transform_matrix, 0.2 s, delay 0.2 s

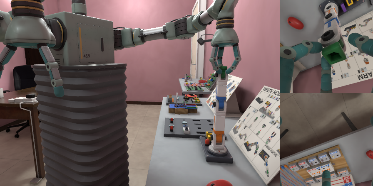R 329 -381 349, 0 0 -100, 49 87 0, 142, tips 0 -82 147, 71 41 147, -71 41 147. L 613 163 359, 4 -4 -100, -41 91 -5, 37, tips 0 47 145, 14 -8 144, -14 -8 145. Base. Camera 763 -602 413, -56 81 -18, 82 57 -2
right matrix: -0.871 0.491 -0.003 0.329 0.491 0.871 0.002 -0.381 0.004 0.000 -1.000 0.349; gripper: 0.142; thumb: 0.000 -0.082 0.147; index: 0.071 0.041 0.147; middle: -0.071 0.041 0.147
left matrix: -0.912 -0.409 0.036 0.613 -0.411 0.911 -0.043 0.163 -0.016 -0.054 -0.998 0.359; gripper: 0.037; thumb: 0.000 0.047 0.145; index: 0.014 -0.008 0.144; middle: -0.014 -0.008 0.145
base: 0.000 0.000 0.000

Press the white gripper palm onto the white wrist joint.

right matrix: -0.871 0.491 -0.003 0.329 0.491 0.871 0.002 -0.381 0.004 0.001 -1.000 0.349
left matrix: -0.912 -0.409 0.037 0.613 -0.410 0.911 -0.043 0.163 -0.016 -0.054 -0.998 0.359; gripper: 0.056; thumb: 0.000 0.040 0.145; index: 0.030 -0.017 0.146; middle: -0.030 -0.017 0.146
